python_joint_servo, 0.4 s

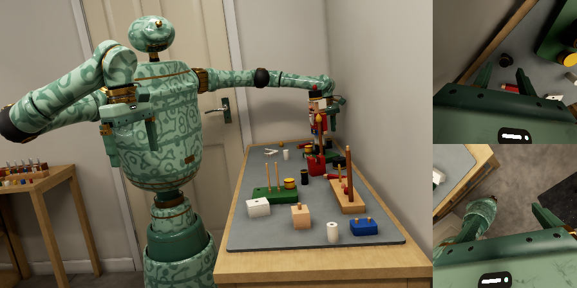R joints 60 84 -32 116 152 -143 87, 366 -435 1091, 0 0 -100, 0 -100 0, 110. L joints 87 58 -95 51 122 -90 -16, 525 558 894, 0 -1 -100, -57 -82 1, 51. Torso joints 329. Base. Camera 945 -927 1255, -56 79 -23, 83 54 -15
right.servo_j([1.044, 1.459, -0.561, 2.022, 2.645, -2.490, 1.521])
right.gripper.move(0.110)
left.servo_j([1.514, 1.016, -1.653, 0.882, 2.123, -1.578, -0.277])
left.gripper.move(0.051)
torso.move(0.329)
base.move(0.000, 0.000, 0.000)

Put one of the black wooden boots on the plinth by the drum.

right.servo_j([1.045, 1.458, -0.561, 2.021, 2.646, -2.491, 1.521])
left.servo_j([1.493, 1.008, -1.641, 0.870, 2.112, -1.562, -0.663])
